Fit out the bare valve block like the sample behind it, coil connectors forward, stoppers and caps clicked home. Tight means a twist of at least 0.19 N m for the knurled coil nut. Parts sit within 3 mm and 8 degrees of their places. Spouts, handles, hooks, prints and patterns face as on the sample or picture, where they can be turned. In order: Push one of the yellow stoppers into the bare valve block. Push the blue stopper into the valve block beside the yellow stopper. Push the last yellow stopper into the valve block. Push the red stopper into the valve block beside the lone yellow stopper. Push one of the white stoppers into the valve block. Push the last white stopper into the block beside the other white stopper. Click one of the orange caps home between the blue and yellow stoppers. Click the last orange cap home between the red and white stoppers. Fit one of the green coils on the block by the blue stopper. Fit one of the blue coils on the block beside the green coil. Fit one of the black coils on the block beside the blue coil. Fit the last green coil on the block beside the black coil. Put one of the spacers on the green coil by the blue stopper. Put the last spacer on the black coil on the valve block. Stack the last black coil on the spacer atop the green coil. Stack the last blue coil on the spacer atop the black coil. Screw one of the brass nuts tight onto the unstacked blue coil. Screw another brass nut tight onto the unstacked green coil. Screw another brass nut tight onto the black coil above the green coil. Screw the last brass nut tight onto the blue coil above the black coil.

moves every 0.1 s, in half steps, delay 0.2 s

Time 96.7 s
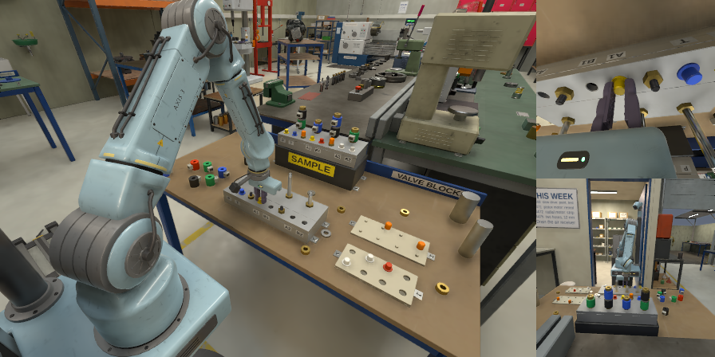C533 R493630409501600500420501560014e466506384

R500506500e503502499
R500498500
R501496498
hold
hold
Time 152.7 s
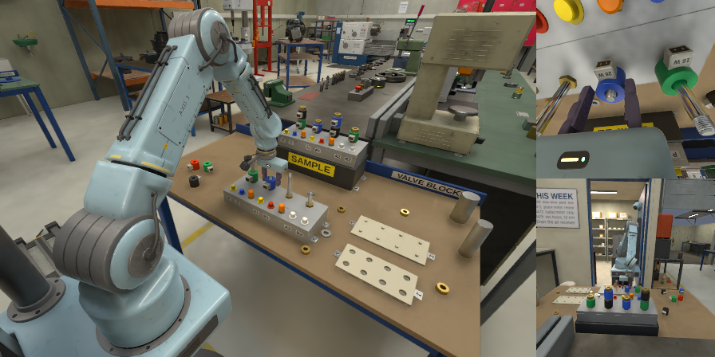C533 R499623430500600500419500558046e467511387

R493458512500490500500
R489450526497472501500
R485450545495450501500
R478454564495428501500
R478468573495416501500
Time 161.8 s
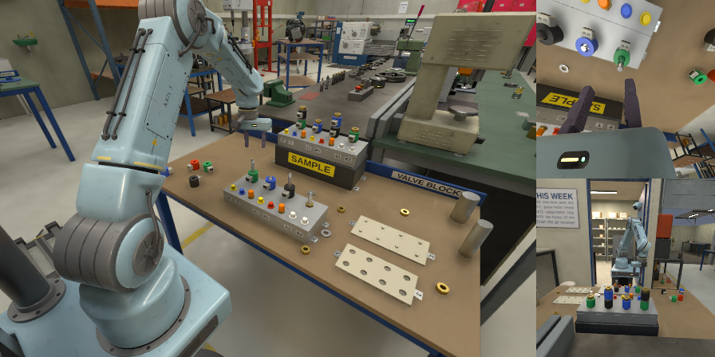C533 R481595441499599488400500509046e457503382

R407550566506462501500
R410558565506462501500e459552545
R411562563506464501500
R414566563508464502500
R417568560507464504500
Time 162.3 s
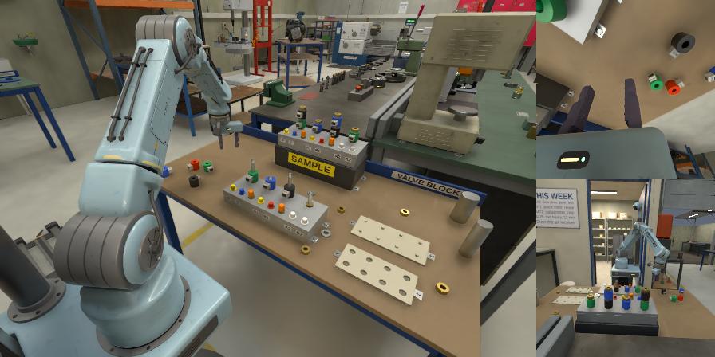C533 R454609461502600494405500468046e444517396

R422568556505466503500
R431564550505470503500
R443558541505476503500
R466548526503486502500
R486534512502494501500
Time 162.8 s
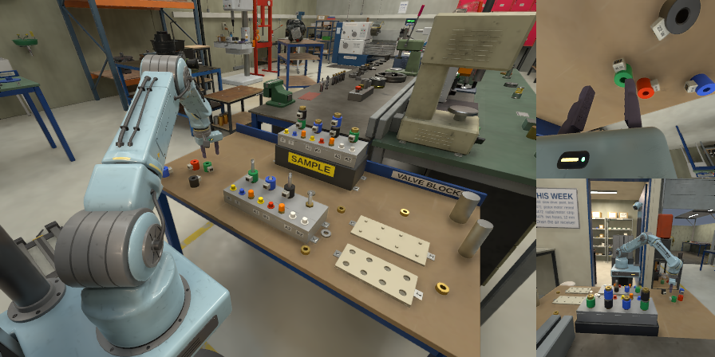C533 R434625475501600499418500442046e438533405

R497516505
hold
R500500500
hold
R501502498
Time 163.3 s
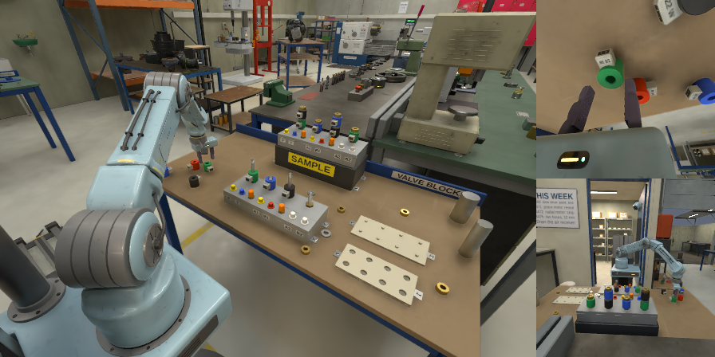C533 R429633479500600500423500436046e436541408

R503514499
R504526500500498500500
R506530501
R504526500500500500460
R502514501500500500460
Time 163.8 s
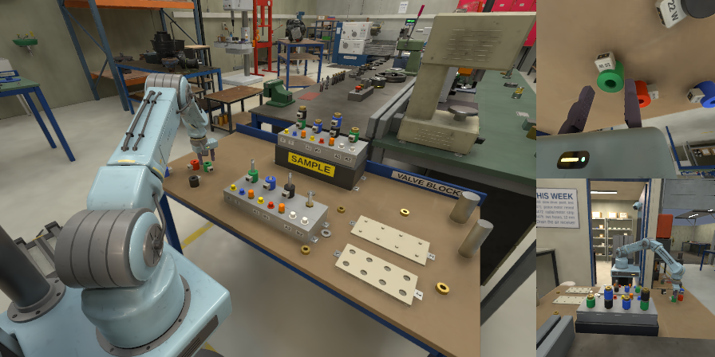C533 R430635479500600500423500436046e436543409

R500506500500500500460
R500500500500500500461
hold
hold
R500498500
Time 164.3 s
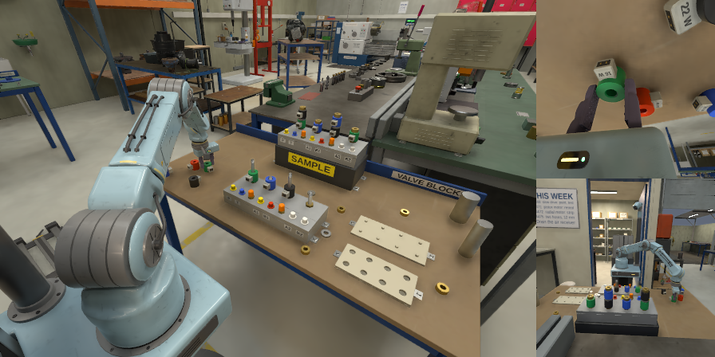C533 R430639479500600500423500436038e437545410

R501484498
R507464497500502500500
R526436483501510498500
R548418466501518498500
R568414452500526500500
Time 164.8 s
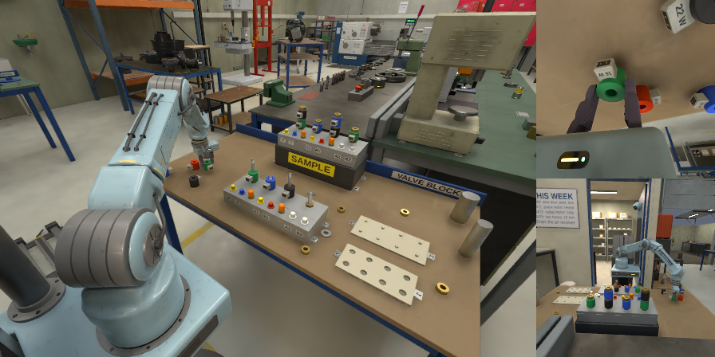C533 R431635479500600500423500436037e437543409

R577422446499528502500
R582428442498530499500
R585430439498532499500
R586436437500534500500
R592440436500534500500
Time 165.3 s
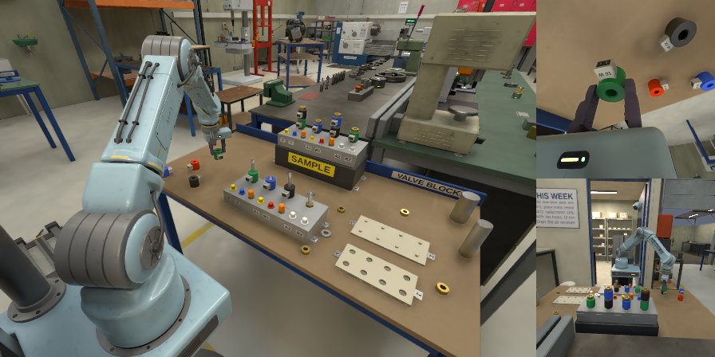C533 R450613464500600500409500459037e448515395

R594446433498534499500
R597454432498536499500
R597464432500536500500
R600470429500538500500e528466456
R600476429500538500500
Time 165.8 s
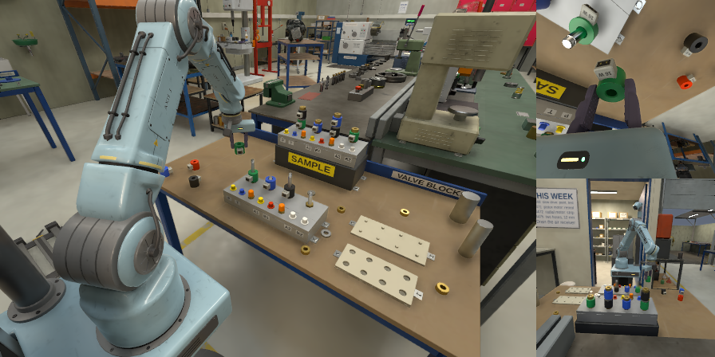C533 R473600448500600500401500487037e455503383

R598482430500536500500
R600490429498536499500
R602496426498538499500
R600502429500538500500
R598508430500538500500
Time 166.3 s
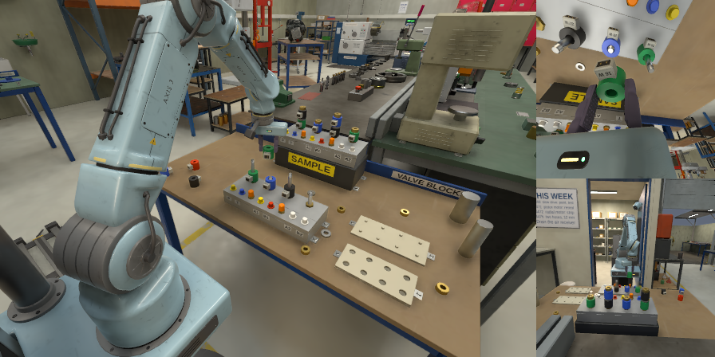C533 R502594427500600500403500525037e467495371

R593520434500534500500
R582534442500530500500
R565550453498524499500
R545560468498518499500
R524552484500510500500
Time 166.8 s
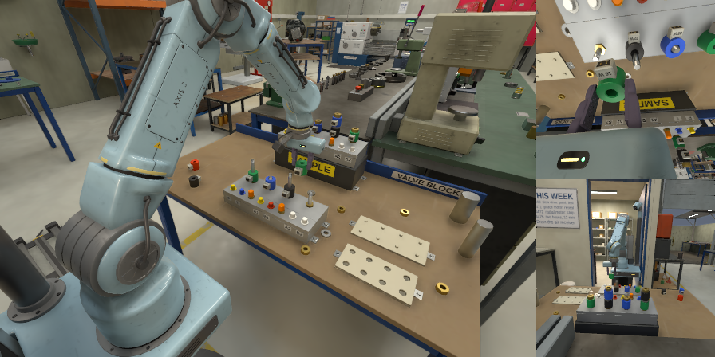C533 R525598411500600500415500553037e477497368

R509536493
R500516500
hold
R500498500
hold
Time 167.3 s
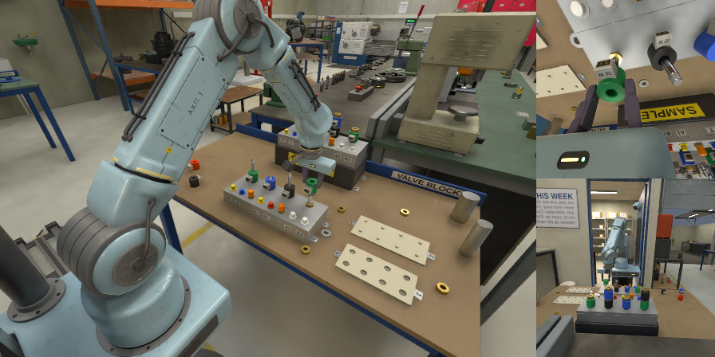C533 R531610406500600500420500560037e484503370

hold
R499506497
R500516496500498500500
R501528498
R500536500
R499540502
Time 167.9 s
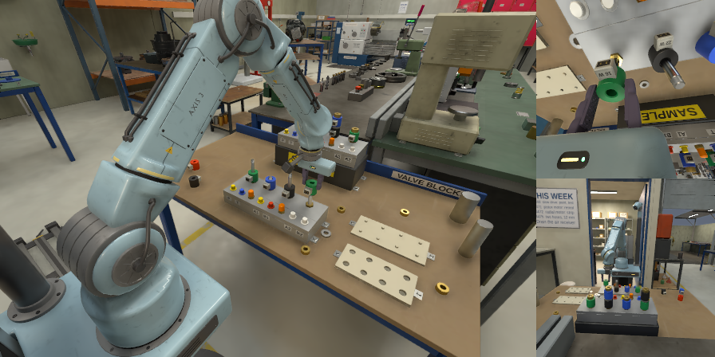C533 R531612406500600500419500559037e484504371

R500542500
R500534500
R501520498
hold
R500500500
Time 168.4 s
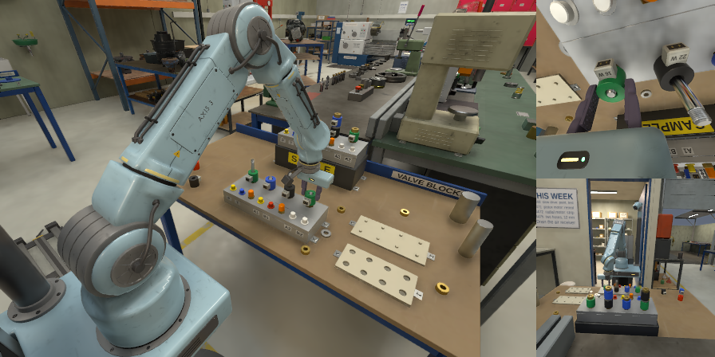C533 R531623406500600500419500559037e489510374

hold
hold
R500500500500498500510
R500500500500498500509
hold
hold
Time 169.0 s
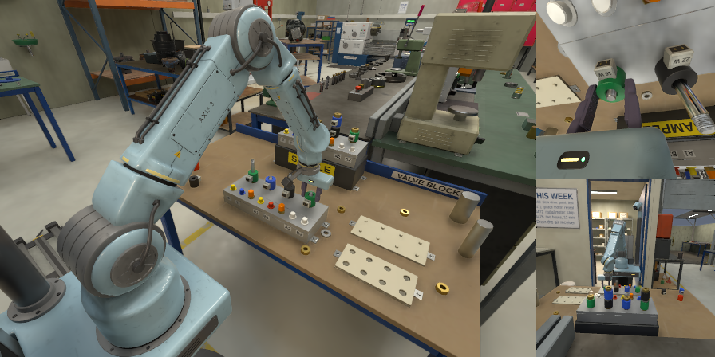C533 R531623406500600500419500558040e489510374

R498492499
R496476502
R497460512500504500500
R505456526500506500500
R514464555500512500494e481508524
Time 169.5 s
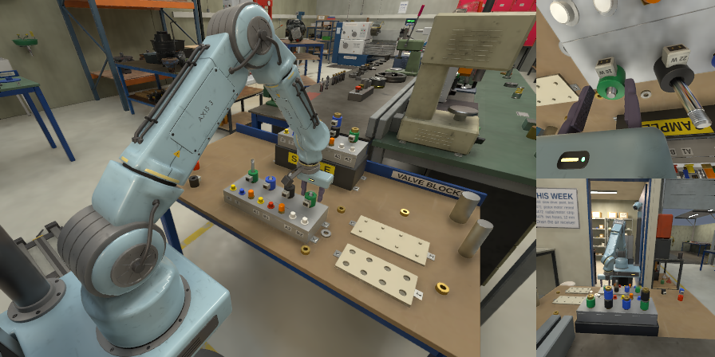C533 R531621406500600500419500558046e488508374

R522480588500520500500
R527504607500524500500
R529522608500524500500
R525544594500520500500
R518570571500516500500
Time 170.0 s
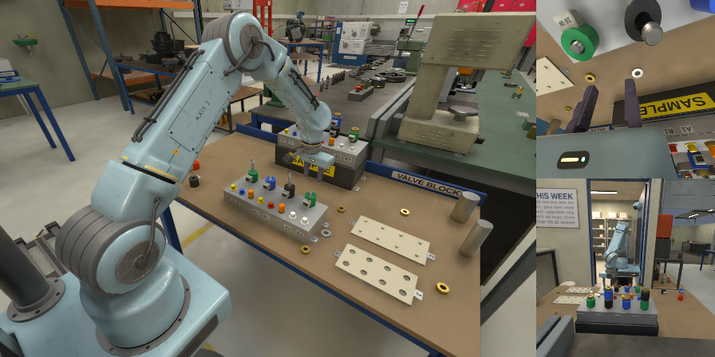C533 R535614423500600500428500569040e484514382

R515586546500512500500
R509588524
R506576510503502499500
R502554504
R500530500
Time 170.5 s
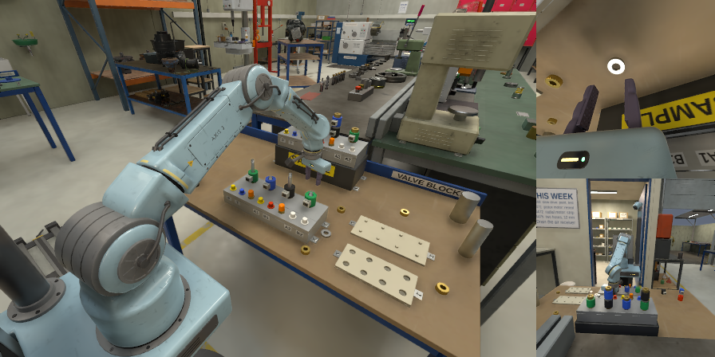C533 R540632441500600499437501578040e489538394

hold
hold
hold
hold
R501510498
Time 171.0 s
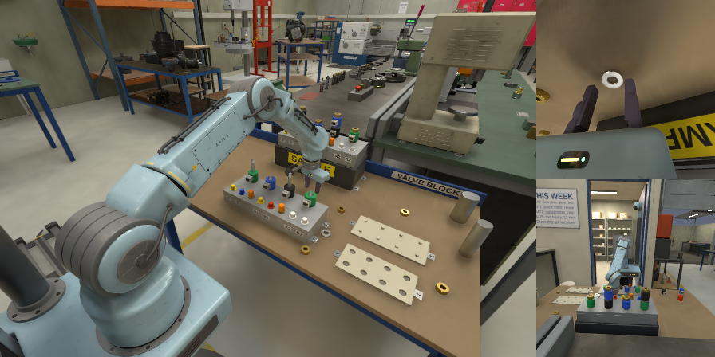C533 R540640441500600500438500578040e491542395

R502518497
R504522498
R504518498500500500460
hold
R500504500
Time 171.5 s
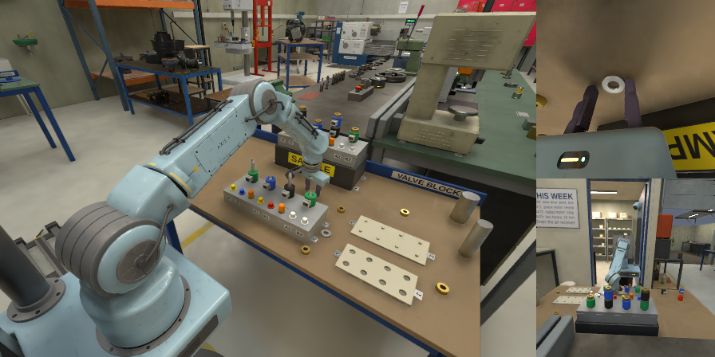C533 R541644440500600500438500578040e492545395

hold
hold
hold
R498498499
R498484499
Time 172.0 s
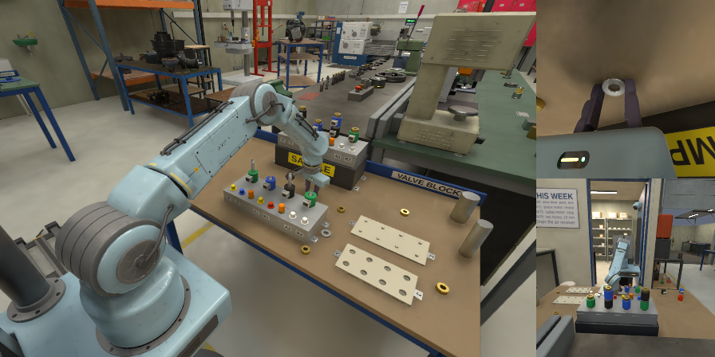C533 R541644440500600500438500578030e492545395

R493464500
R471440501
R444422504
R422418502
R408424501
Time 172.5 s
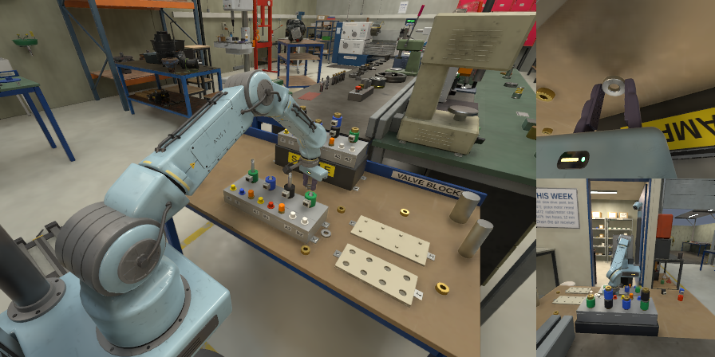C533 R536634441500600501438500578030e489539394

R401426502
R398428502
R398432502
R398434502e421444481
R400438503
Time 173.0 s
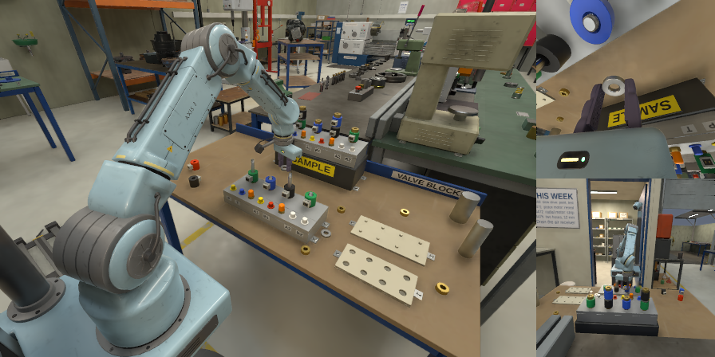C533 R509612441500600501438500578030e467514390

R407450503
R425470502
R441490502
R464510502
R486520501
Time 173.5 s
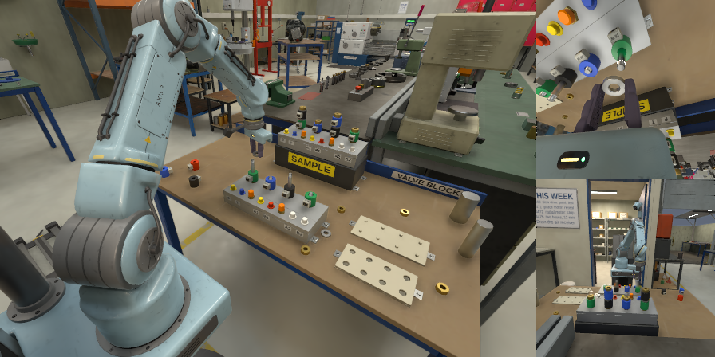C533 R486602442500600500438500578030e451504385

R497516501
hold
hold
hold
R504506500
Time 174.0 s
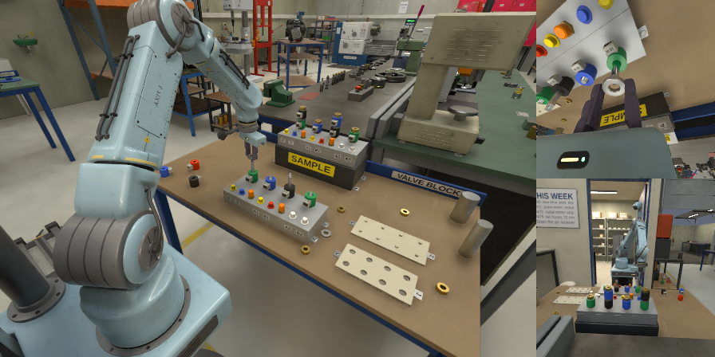C533 R484604442500600500438500578030e450505386

R506516501
R504530500
R500542500
R500550500
R501552498
R500540500
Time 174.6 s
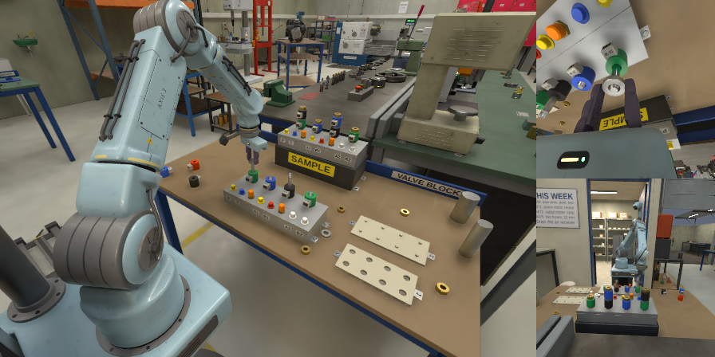C533 R485612442500600500438500578030e452509390

R500524500
R500510500
hold
hold
R500500500500500500510
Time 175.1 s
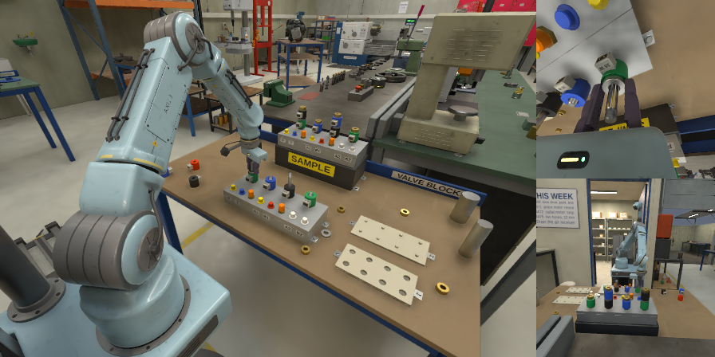C533 R485619442500600500438500578030e453512392

hold
hold
hold
R500492500
R498476503
R500446500500498500500
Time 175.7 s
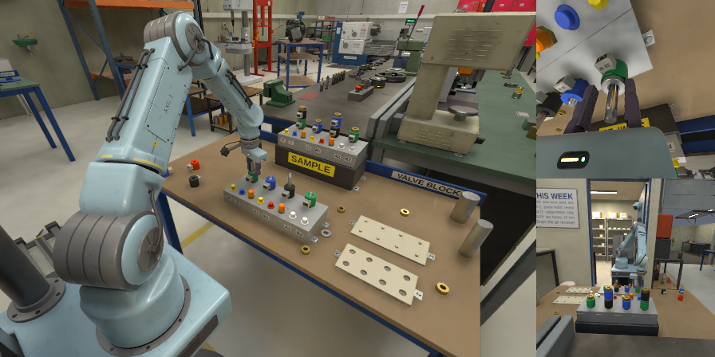C533 R485619442500600500438500578041e453512392

R508416491498494499500
R524406475500486500500
R541418459500476500500
R559438440500464500500
R573462425500454500500
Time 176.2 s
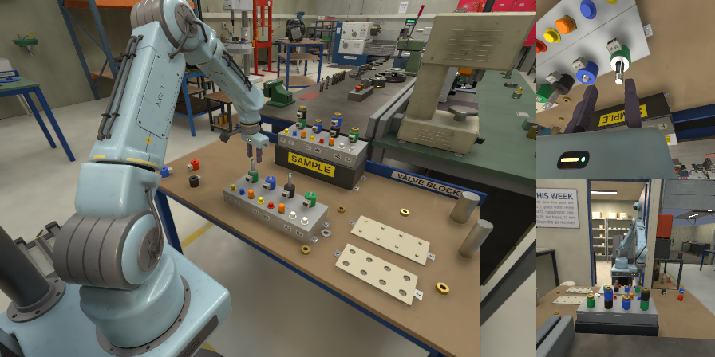C533 R487603440501600500434500575041e452503384

R582484416500450500500
R585498413498448499500
R583508412498448499500
R582516414500448500500
R584526415500448500500e560502466
